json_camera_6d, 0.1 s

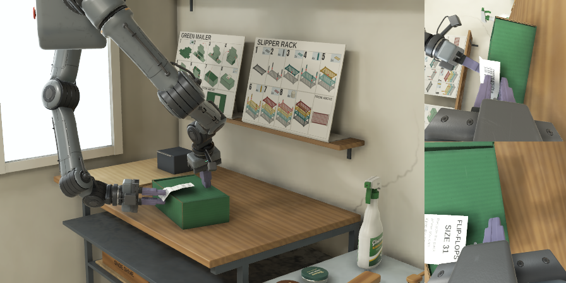R -19 131 2059, 7 79 61, 87 -34 35, 0. L -158 174 2019, 100 5 8, -7 97 22, 18. Base. Camera 695, 0 -97 -23
{"right": {"position": [-0.019, 0.131, 2.059], "rotation": [-0.486, -0.506, 0.713, 0.872, -0.342, 0.351], "gripper": 0.000}, "left": {"position": [-0.158, 0.174, 2.019], "rotation": [0.064, 0.229, -0.971, -0.067, 0.972, 0.225], "gripper": 0.018}, "base": [0.000, 0.000, 0.000]}

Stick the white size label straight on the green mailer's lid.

{"right": {"position": [-0.045, 0.138, 2.047], "rotation": [-0.486, -0.505, 0.713, 0.872, -0.334, 0.358], "gripper": 0.000}, "left": {"position": [-0.155, 0.178, 2.026], "rotation": [0.066, 0.227, -0.972, -0.085, 0.971, 0.221], "gripper": 0.013}, "base": [0.000, 0.000, 0.000]}
